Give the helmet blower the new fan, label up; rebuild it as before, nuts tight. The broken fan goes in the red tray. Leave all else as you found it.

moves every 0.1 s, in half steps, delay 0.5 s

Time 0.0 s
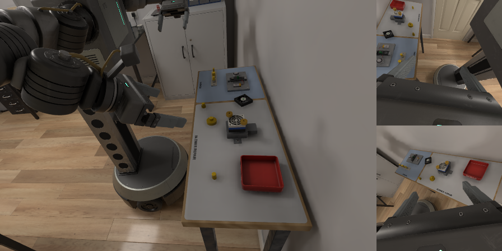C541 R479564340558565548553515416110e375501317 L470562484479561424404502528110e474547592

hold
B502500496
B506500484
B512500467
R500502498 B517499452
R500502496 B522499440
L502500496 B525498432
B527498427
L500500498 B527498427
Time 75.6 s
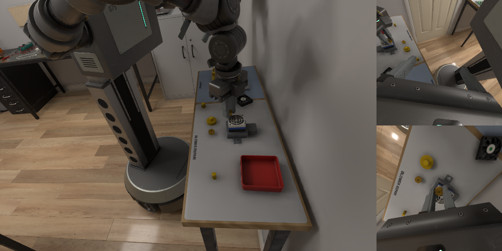C541 R516600372500600500577500564019e470497346 L492562441448561441426502567110e543547536

R475496443500598500500
R475500441500600500500
R477500443500602500500
R478502445500604500500
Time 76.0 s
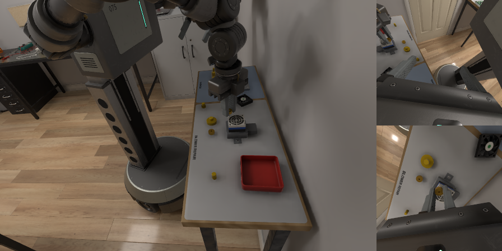C541 R516597371500600500580500559019e468495345 L492562440448561441426502567110e543547536

R480514453500604500500
R484530461498602500500
R491550476498592500500
R498562490500580500500
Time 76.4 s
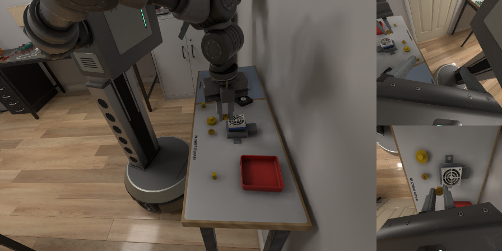C541 R511596360500600500600500500019e462497336 L492562440448561441426502567110e543547536

R500562500500568500500
R500554500500556500500
R498538500500534500500e506524500
R500522500
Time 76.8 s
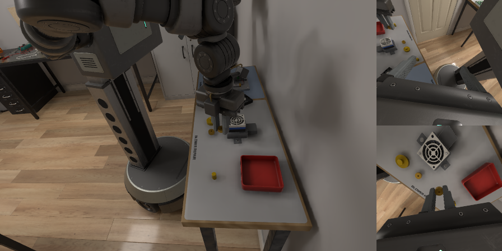C541 R507598350500600500574500433019e456503328 L492562440448561441426502567110e543547536

R500510502
hold
hold
hold
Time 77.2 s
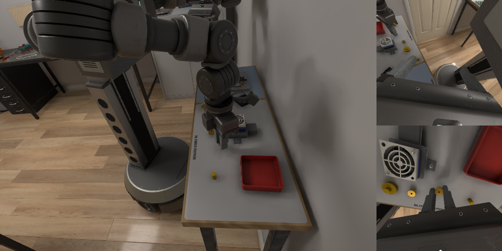C541 R507611349499600500532500405019e458514326 L492562440448561441426502567110e543547536

R500500500500500500515
hold
hold
hold
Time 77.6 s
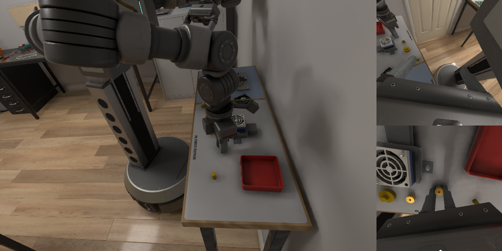C541 R507614349500600500526500404019e458515326 L492562440448561441426502567110e543547535

R500496500 L502502496500498500495
R500482500 L511508475500492500500
R500462500 L522516451498486502488
R500442498 L533524426498478502500
R500430498500502496506 L540530412498474504493
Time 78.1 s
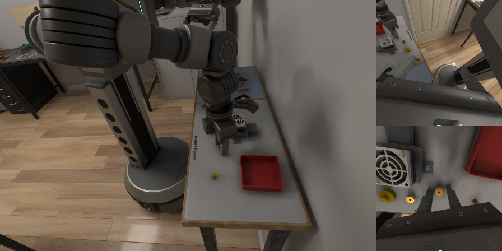C541 R507614349500600500526500404034e458515326 L492562440448561441426502567110e543547535

R496436498499508480500 L544532404496472502500
R492452498498514464512 L544532404496470502493
R490468498500516452500 L542532404496470502500
R490480496502518448506 L542532404496470502493
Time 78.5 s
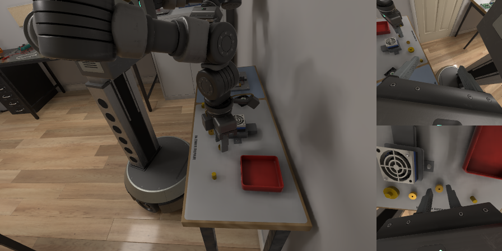C541 R507609349500600500526500404034e458513326 L495564434451560437422502562098e544548532

R490490496504518446500 L546534404496470502500
R490494498504518444506 L548534406496470502493
R490494498506518444500e412554456 L546532406496470500500
R488492499510516444506e402570458 L542534408496470500496
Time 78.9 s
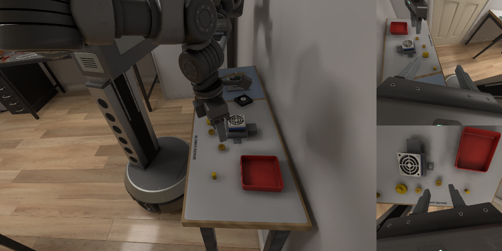C541 R506597349517599498519495402046e449506321 L504571414463558427411501546084e544555520

R486490499510514446500e390590465 L534536416496476500500
R486490499510512448500e383600473 L529542425496480500500
R490494494504508466500e415574488 L519546435496486500500
R496496494501504486500e460534496 L512548443498490500500
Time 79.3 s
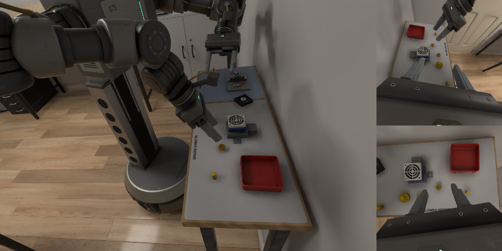C541 R504595348553584495504492400058e431513310 L513578395478556420404500527070e541562507

R502498500 L506546456
L505536470498496500497
L499524484498498500497
L498508492
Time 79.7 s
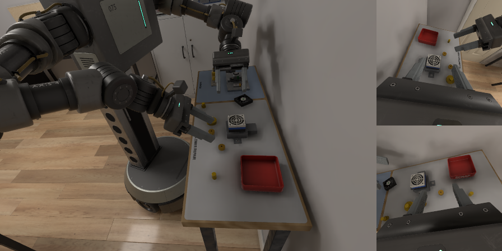C541 R501593348580560494492500400064e410529302 L520586378490554416401500512066e537568495

hold
hold
hold
hold
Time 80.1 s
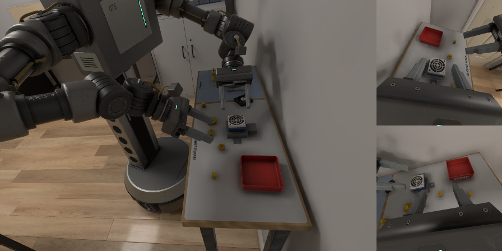C541 R501593348581558493492500400064e405533302 L521595369493553416400500508063e533573488

hold
L499508488
L501518478
L501528476
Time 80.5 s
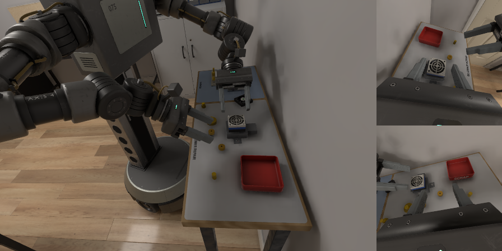C541 R501593348581558493492500400064e404533302 L521595369493553415400500508063e532574488

L501532482
L500530492
L500526498
L500514500
L500506500
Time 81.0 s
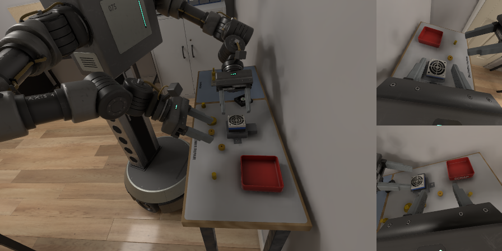C541 R501593348581558493492500400064e405533302 L521597367493553415400500508063e531574486

hold
L500500502500500500497
hold
L500500500500500500497
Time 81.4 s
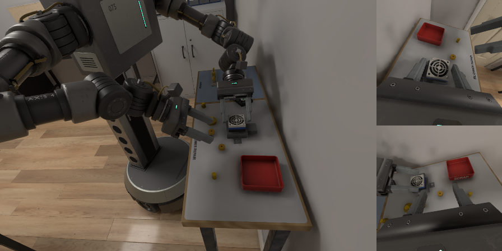C541 R501593348581558493492500400064e405533302 L521603364493553415400500508063e529577485

L500500500500500500497
L500500500500500500497
L500498500500500500497
L500498500500500500497
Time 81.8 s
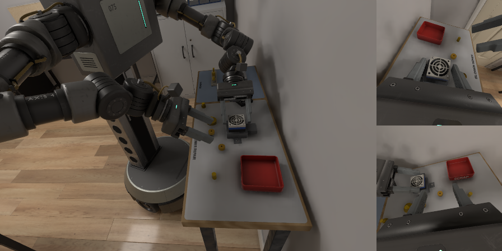C541 R501593347581558493492500400064e405533302 L521604364493553415400500508062e529577485

L500500500500500500497
L500500500500500500497
L500500500500500500497
L502500502500500500497
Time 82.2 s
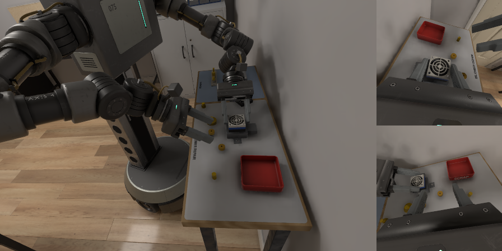C541 R501593348581558493492500400064e405533302 L521604364493553415400500508056e529577485

hold
L502500500500500500497
hold
hold
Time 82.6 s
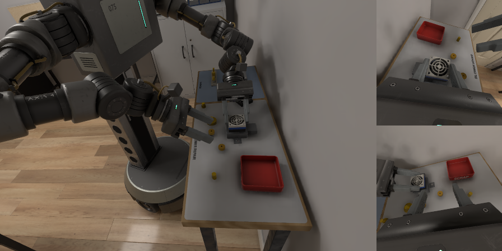C541 R501593348581558493492500400064e405533302 L521604364493553415400500508050e529577485

L502488500
L502478500
L502472500
L502472502
L502466506
R502500504 L503462516
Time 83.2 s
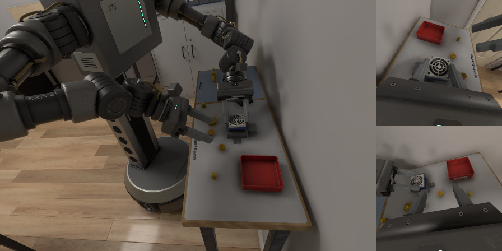C541 R501593348581558493492500400064e405533302 L521604364492553416400500509050e529577485

R513504515 L502462542
R525508531 L505464570
R540510546 L508466586
R548512554e595502522 L508466590
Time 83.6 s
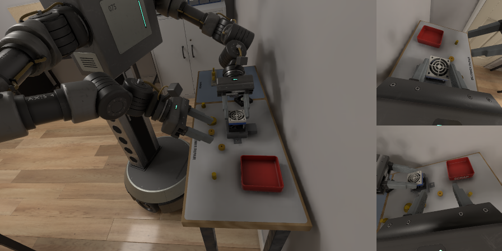C541 R501593348581558493492500400064e405533302 L521598364493553415400500509050e530575484

R551514556e601498528 L508464590
R546514554e597496532 L506464588
R540510546e581498530 L506464588
R530508539e563498527 L506464590
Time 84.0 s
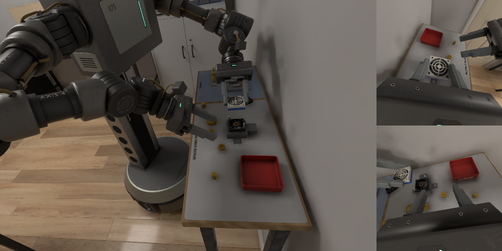C541 R505594351581558493492500400064e410534303 L522590374493553415400500508050e534572490

R517504521e535498516 L506464590
Re512500505 L506464590
L506464588
L506464586
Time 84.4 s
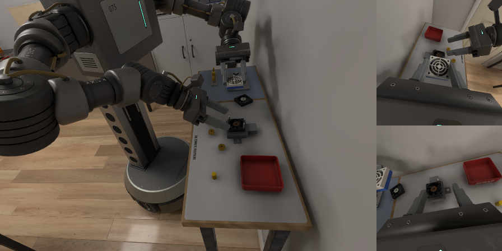C541 R515597363581558493492500400064e429534307 L524583393493553415400500508050e539568506

L505468578
L505474566
L502486536
L501494512
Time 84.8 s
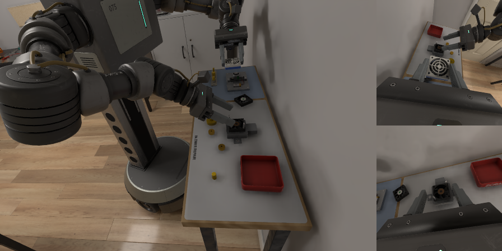C541 R518598366581558493492500400064e438534311 L525576411493553415400500508050e541563523

hold
hold
R514510499
R526520499e508518506
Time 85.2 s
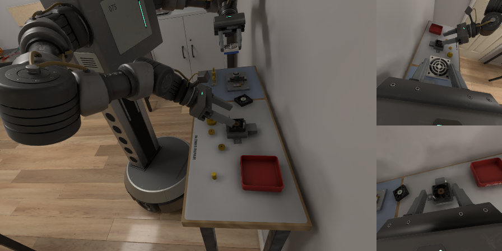C541 R518598367581558493492500400064e438534311 L527570426493553415400500508050e540557539

R528530499500500498500e506528506
R520532497e500532504
R510532498e496534504
R502526500e494528500
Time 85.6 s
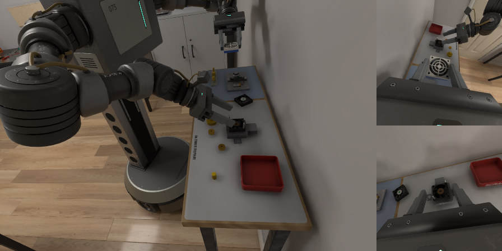C541 R518598366581558493492500400064e438534311 L526570426493553415400500508050e539556541

R500516500e494518498
Re498506502
hold
R498498500500500500497
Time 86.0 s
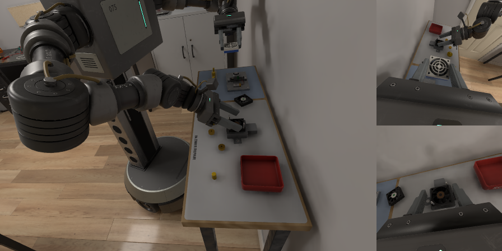C541 R523604366582557493492500400064e439539312 L527570426493553415400500508050e539557541

hold
hold
hold
R500500502500500500497
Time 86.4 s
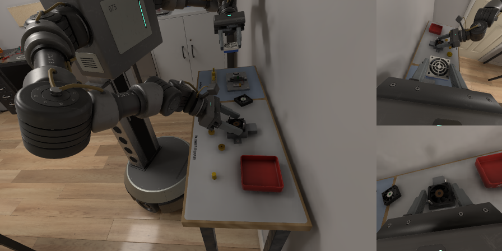C541 R523607366582557493492500400064e438543312 L526570426493553415400500508050e539556541

hold
R500500500500500500497
hold
R500500500500500500497
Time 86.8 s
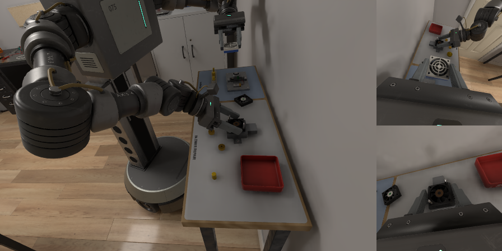C541 R523607366582557493492500400061e438542312 L526570426493553415400500508050e539556541

hold
R500500500500500500497
hold
R500500500500500500497
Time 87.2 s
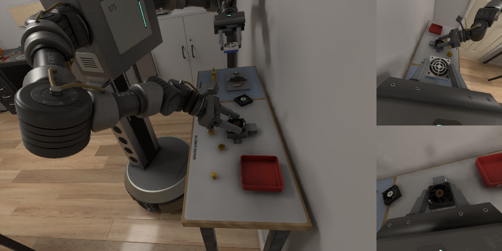C541 R523607366582557493492500400055e438542312 L526570427493553415400500508050e539556541

hold
R500500500500500500497
hold
hold
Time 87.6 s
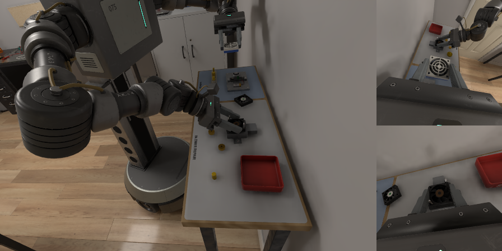C541 R523607366582557493492500400049e438542312 L526570427493553415400500508050e539556541

R500486500
R500472500
R500466500
R500466500
R500466500
R502464492
R506472464500502500500
R511486429500504500500
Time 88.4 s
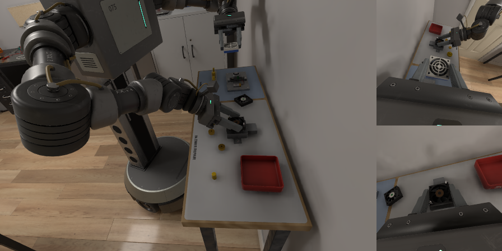C541 R523604366582557493492500400049e439540312 L526570426493553415400500508050e539556541

R514496407500506500500
R515500397
R517500395500504500500e447498482
R517500397500506500500e457496484
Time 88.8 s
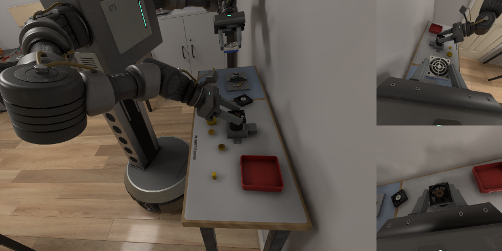C541 R523597365582557493492500400049e440533312 L526570427493553415400500508050e539556541

R518504401500506500500e467498487
R516512407500504500500e476504493
R509526434
R504534466498502500500
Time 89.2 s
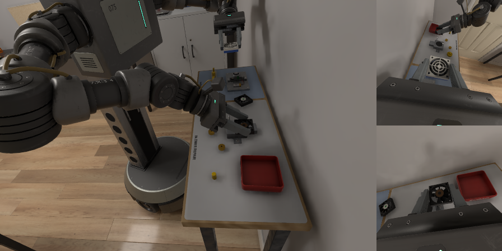C541 R526595348581557491489500401049e429533307 L526570426493553415400500508050e539556541

R502524492
hold
hold
hold
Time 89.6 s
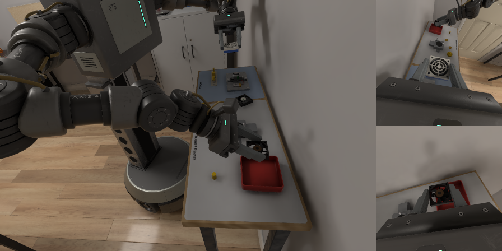C541 R530596328581558488485500401049e422533305 L526570427493553415400500508050e539557541

R500500500
hold
R500502500
R502514502
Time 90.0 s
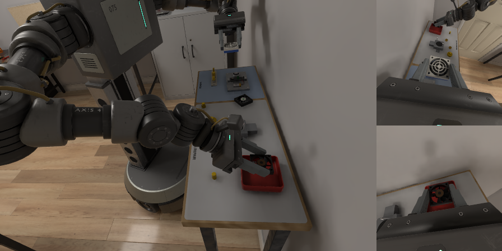C541 R531601323581558487484499401049e422535305 L527570426493553415400500508050e539557541

R504530502502500500500
R502538500
R500538498
R500530500
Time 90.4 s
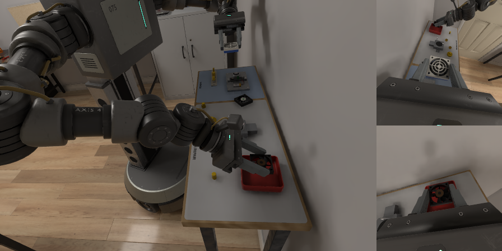C541 R531601323581558487484499401049e422535305 L526570426493553415400500508050e539557541

R500522500500500498505
R500510502
R498504502500500500500
hold
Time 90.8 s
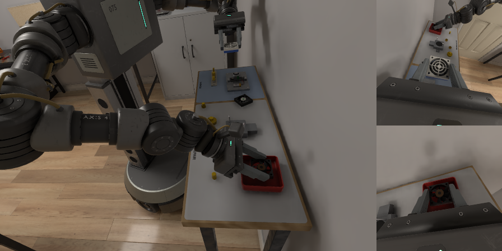C541 R531607323581558487484500401049e423539306 L527570426493553415400500508050e539557541

hold
hold
R500478500
R500456500
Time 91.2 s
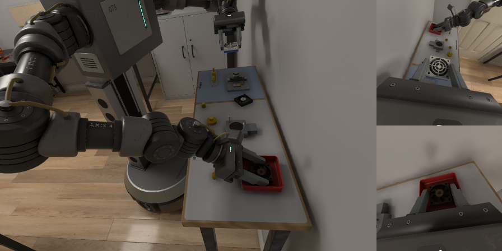C541 R531611323581557487484500401054e423542306 L526570426493553415400500508050e539557541

R500434504e496458496
R501430512500498500503
R502442546500490500500
R502466582500482500504
R501486604500478500500
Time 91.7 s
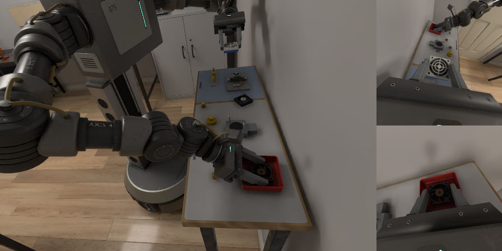C541 R531610324581557487484500401054e423541306 L526570426493553415400500508050e539557541

R503494612500478500500
R501500614500478500500e543500512
R501500616500476498504e547498518
R501500614500476498500e547504518
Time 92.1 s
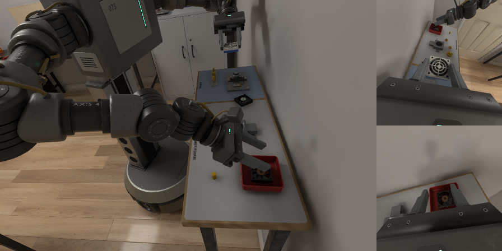C541 R531597327581557490487500401054e422533305 L526570427493553415400500508050e539556541

R501500616500476500500e551510522
R499502614500476500500e553508524
R501498614500476500504
R499500614502476500500
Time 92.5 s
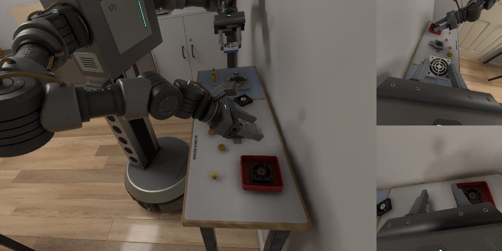C541 R531595350582557502503500400058e429533307 L526570426493553415400500508050e539556541

R499500614502476500500
R501510606500478498500e558514539
R502518592500480498500
R505532562
